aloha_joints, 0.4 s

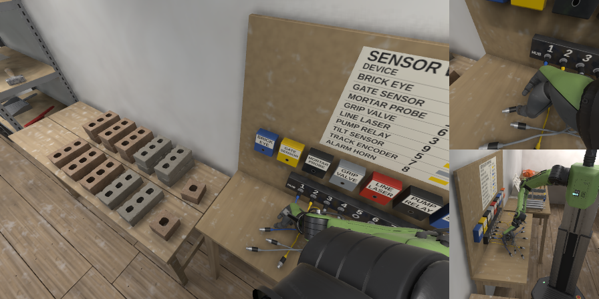R joints -48 56 115 -44 125, 283 -396 908, 30 34 -89, 43 -88 -19, 15, tips 15 26 124, 15 68 126, 7 43 74, -10 40 66. Torso joints 867. Base. Head -34 46. Camera 117 -46 1624, 58 -39 -72, -56 -83 0
[-0.841, 0.977, 2.008, -0.760, 2.180, 0.16, 0.015, 0.026, 0.124, 0.015, 0.068, 0.126, 0.007, 0.043, 0.074, -0.010, 0.040, 0.066, 0.867, 0.000, 0.000, 0.000, -0.599, 0.800]

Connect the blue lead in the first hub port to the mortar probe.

[-0.838, 0.915, 1.816, -0.346, 1.948, 0.16, 0.015, 0.026, 0.124, 0.015, 0.068, 0.126, 0.007, 0.043, 0.074, -0.010, 0.040, 0.066, 0.867, 0.000, 0.000, 0.000, -0.599, 0.800]
